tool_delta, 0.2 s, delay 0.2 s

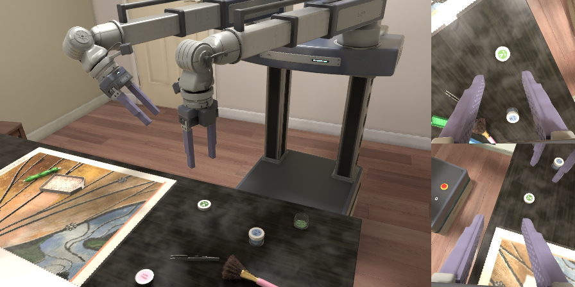R -179 376 822, 65 75 -14, -20 0 -98, 50. L -48 436 707, 0 100 0, 77 0 64, 50. Camera 1227, -2 49 87, 100 4 0

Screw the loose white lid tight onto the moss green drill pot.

R468499536500499500500 L500500548
